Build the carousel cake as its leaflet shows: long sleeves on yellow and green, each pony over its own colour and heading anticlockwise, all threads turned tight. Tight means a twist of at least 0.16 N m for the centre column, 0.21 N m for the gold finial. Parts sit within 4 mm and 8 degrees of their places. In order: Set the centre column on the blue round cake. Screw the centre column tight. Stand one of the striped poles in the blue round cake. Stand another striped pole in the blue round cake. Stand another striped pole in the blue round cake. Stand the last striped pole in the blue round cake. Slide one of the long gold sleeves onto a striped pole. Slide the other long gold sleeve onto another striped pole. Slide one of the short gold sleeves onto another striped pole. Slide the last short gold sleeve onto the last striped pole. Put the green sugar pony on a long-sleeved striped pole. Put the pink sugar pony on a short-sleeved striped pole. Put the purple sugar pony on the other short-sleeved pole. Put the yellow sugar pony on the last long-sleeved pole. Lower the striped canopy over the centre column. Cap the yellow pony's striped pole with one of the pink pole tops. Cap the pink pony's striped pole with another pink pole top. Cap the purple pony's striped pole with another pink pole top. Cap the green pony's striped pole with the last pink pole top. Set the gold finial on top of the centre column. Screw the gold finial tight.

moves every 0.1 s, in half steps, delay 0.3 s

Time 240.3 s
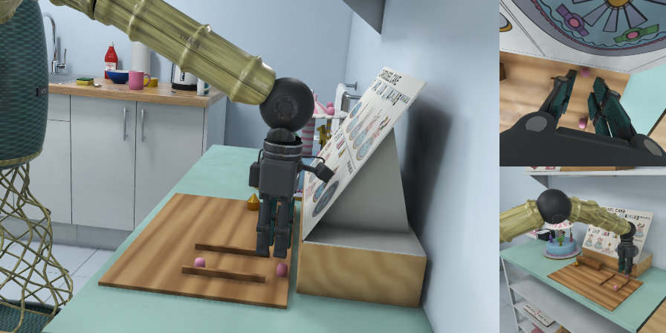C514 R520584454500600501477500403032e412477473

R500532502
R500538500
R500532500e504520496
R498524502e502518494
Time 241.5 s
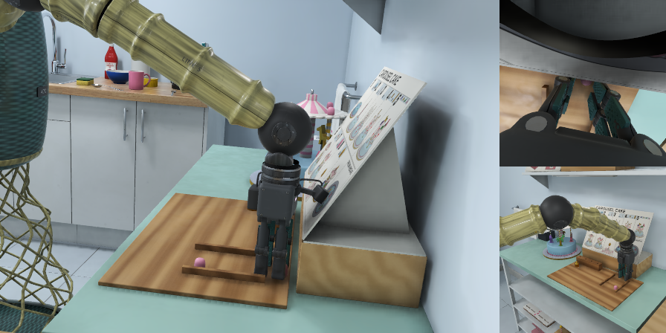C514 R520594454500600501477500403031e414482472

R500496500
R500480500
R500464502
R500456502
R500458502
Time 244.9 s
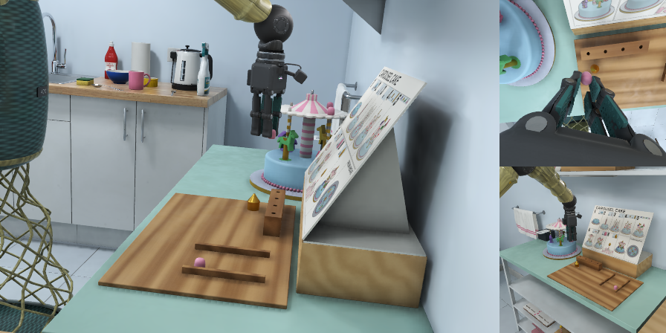C514 R516551548500600500448500414018e415437514

R496468602502510502500
R496470602500510500500e505484564
R496474602500510500500e505488564
R500476602502510500500e507494568
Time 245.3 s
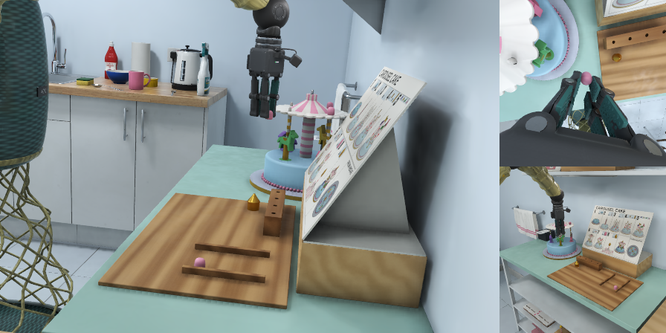C514 R515544570499600500443499418018e416432529

R520482598500510500500e519508570
R542484591500510500500
R562488583502510500500
R569490573500510498500
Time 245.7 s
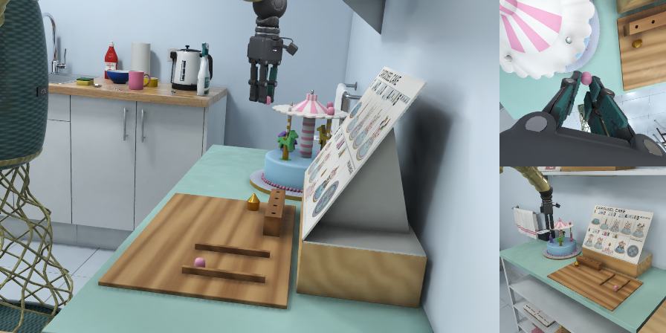C514 R515538593499600500436499423018e418429544

R561490561500508498500
R549494549500506498500
R529506527
R512518510
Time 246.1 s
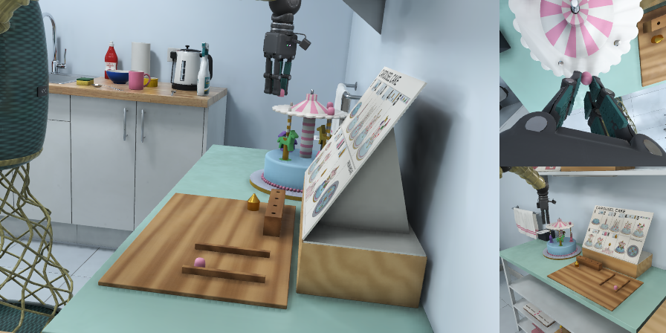C514 R527535611498600500430499428018e426437560

R502512500
hold
R498500500
hold
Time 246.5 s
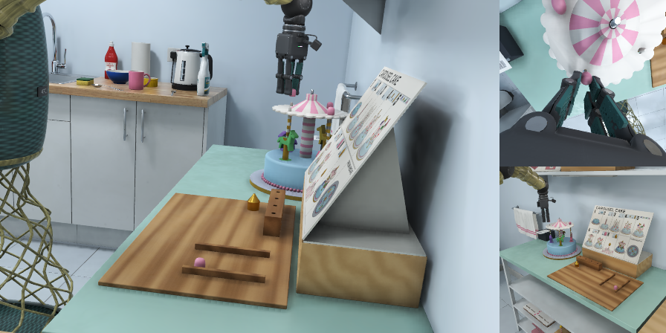C514 R534537618499600500428499430018e431443568

hold
hold
R500500498
hold
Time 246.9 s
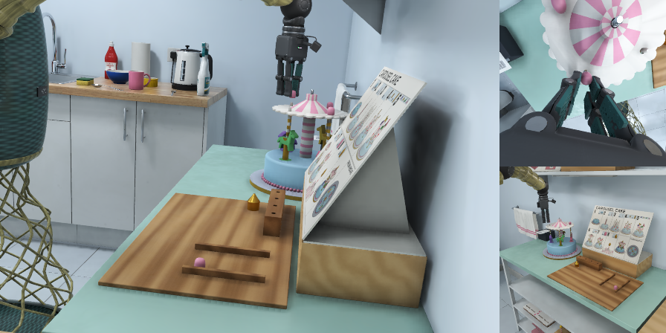C514 R534537618499600500429499430018e431443567

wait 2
R498504500
R498510500e504504490
R500512500e506508490
R500512500502500500500e504506496
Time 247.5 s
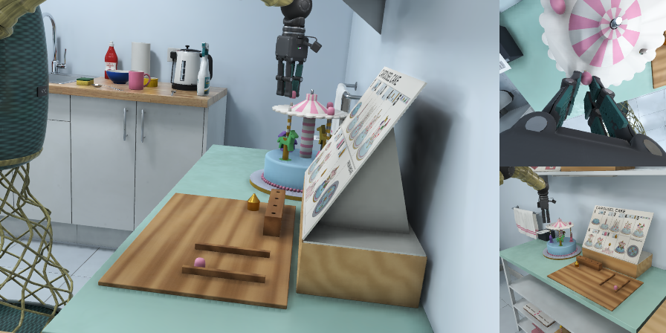C514 R534537618499600500429499430018e431443567

R500512500
R500512502
R500512502
R500512500
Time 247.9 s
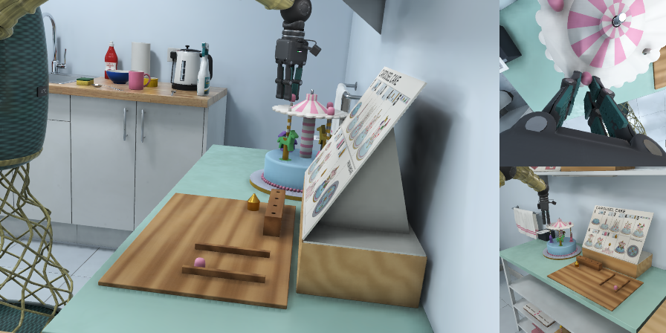C514 R534540618499600500429499430018e432444566

hold
R498502500
hold
hold
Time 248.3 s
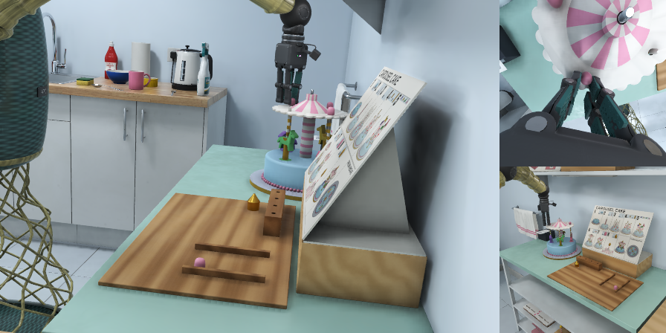C514 R534542618499600500429500430018e433445566

hold
R500500500500500500514
hold
hold
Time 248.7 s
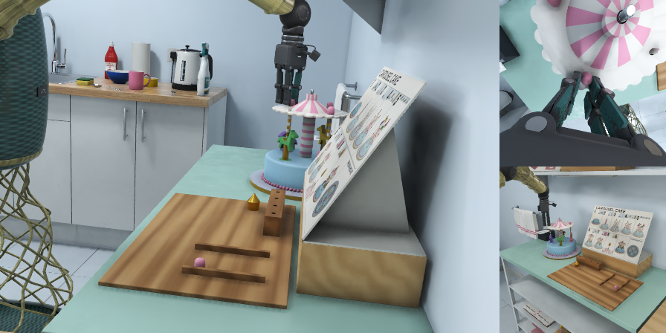C514 R534543618499600500429500430018e432445566

hold
hold
hold
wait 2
R498488500
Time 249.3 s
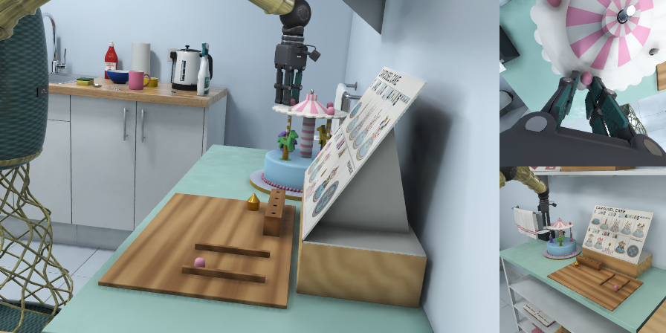C514 R534543618499600500429500430032e433445566

R498466496
R494450480500504500500
R485456450500508500500
R479470422500512500500e473464445
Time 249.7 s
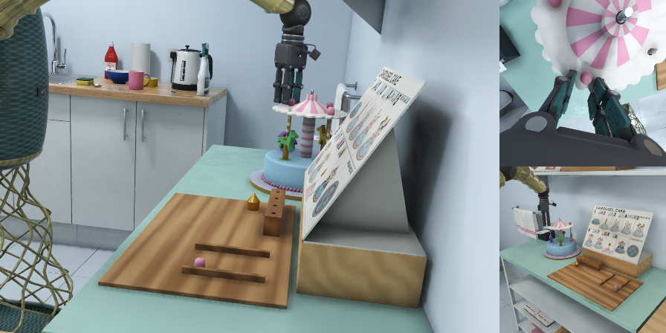C514 R534541618499600500429500430032e432445566

R476482404500514500500
R474496398500514500500
R470512403500514502500
R472524403500516502500e477482438
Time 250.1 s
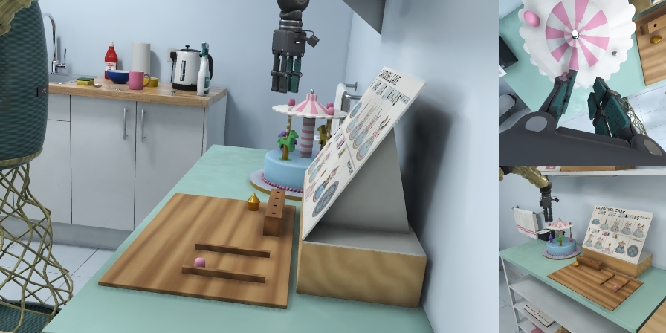C514 R530532602500600500423500436032e425436556

R474532402498516500500e479488438
R474534400498514500500
R472536403500514500500
R472534407500514500500
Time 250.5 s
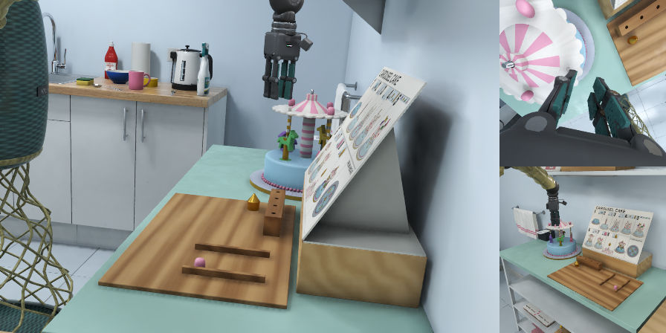C514 R524536583499600501417500444032e421432545

R472536405500514502500
R472536405498514502500e483502446
R472536403498514500500
R474536402500514500500
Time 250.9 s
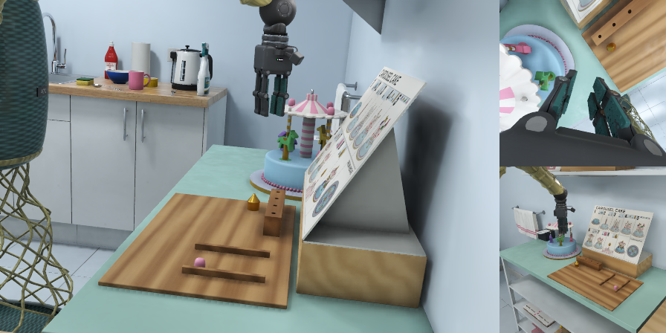C514 R519544562500600501411500453032e416430533

R472536405500516500500
R474536404498516500500e483508452
R474534404498514500500
R472536405500514500500
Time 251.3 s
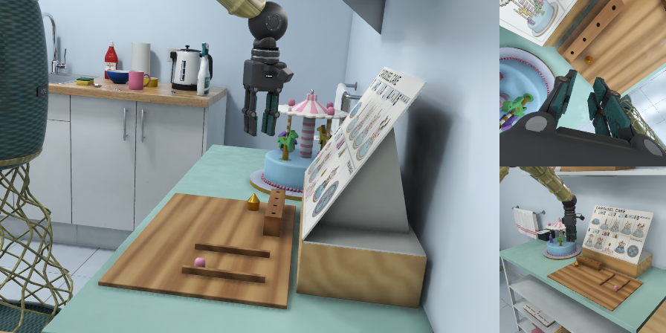C514 R513552540499600501407500464032e412431521

R472536405500514500500
R472536405498514500500e485514452
R472534405498514500500e485516452
R472536405500514500500e487518454
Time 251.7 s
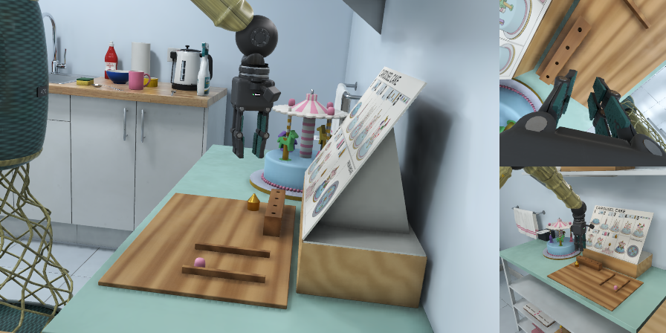C514 R507560519500600501403500474032e409433511

R474536404500514500500e487522456
R474536404498514500500e487524456
R472536405498514500500e487524456
R472534405498514500500e487524456
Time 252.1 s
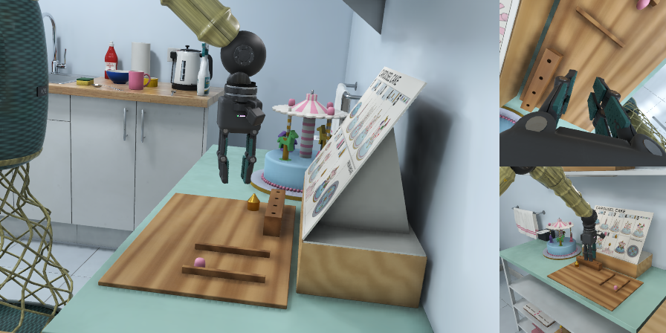C514 R501569498500600501401500485032e405437500

R472536405498516500500e487528456
R474536408500514500500
R476532418500512500500
R481524432498510500500
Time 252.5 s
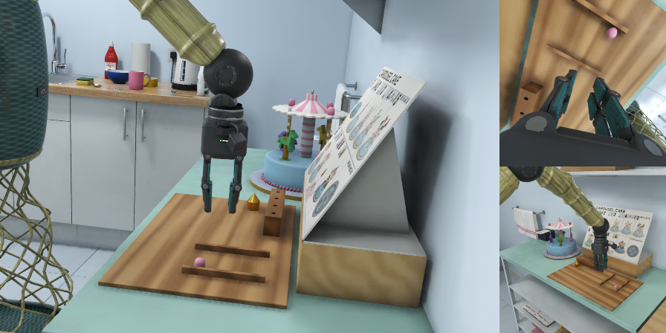C514 R494578474500600500400500498032e401444487

R487514456498508500500
R492508474
hold
R498500498
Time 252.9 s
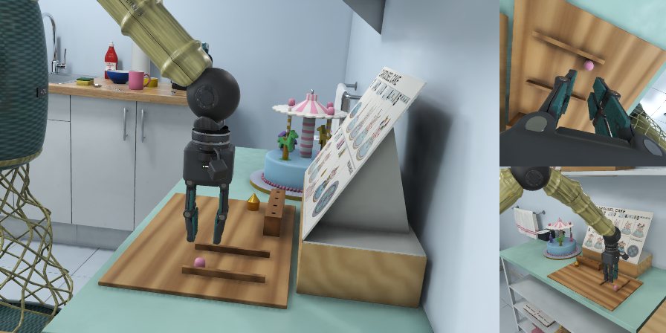C514 R490583460499600501400499505032e400448481

hold
R500498502
hold
hold
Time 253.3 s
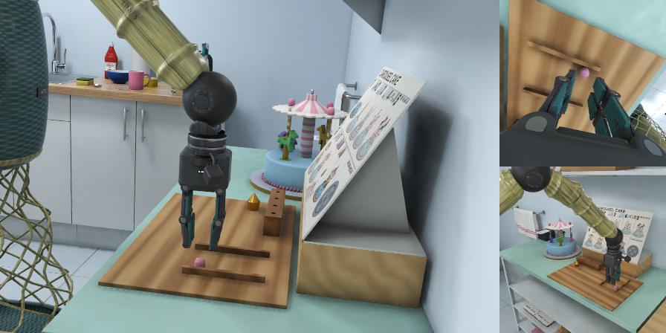C514 R489584457499600500400499506032e399449480

R500498504
hold
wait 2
R502516502
R502532502e512520492
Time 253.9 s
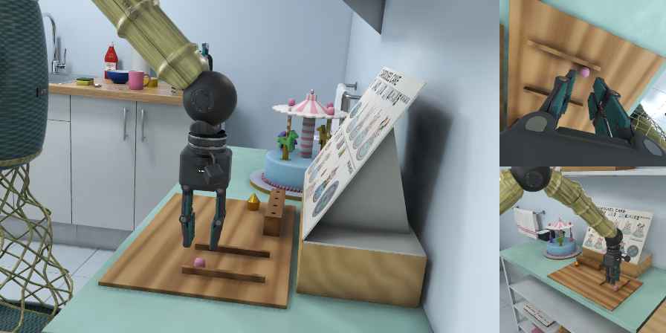C514 R489584458499600500400499506032e399449480

R500536500
R500532500
R498524502
R500516502
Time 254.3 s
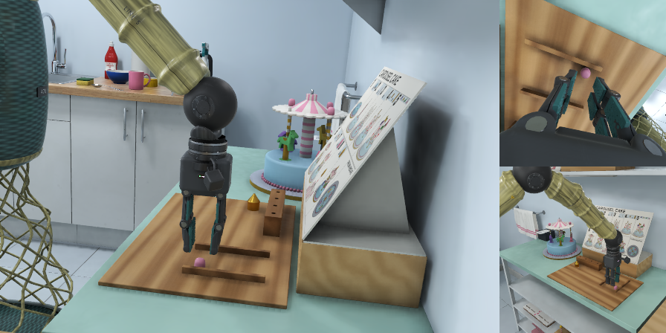C514 R490589458499600500400499506032e401452479

R500506502
hold
R498498500500500500468
hold
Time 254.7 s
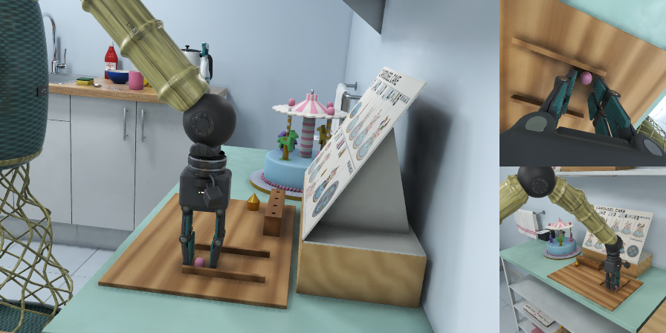C514 R490593458499600500400499506032e403454479

R500498502
hold
R500496502
R500482502
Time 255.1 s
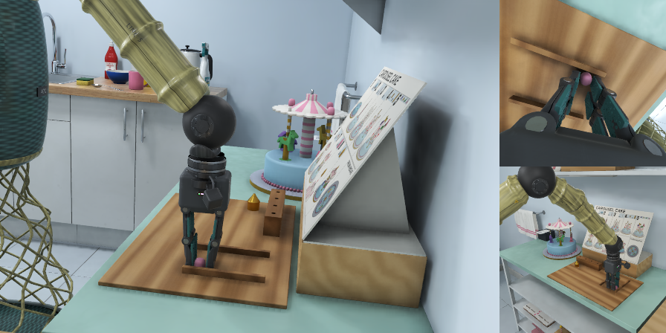C514 R490593457499600500400499506019e403454479

R500464502
R498456502
R498458502e482482500
R500468500
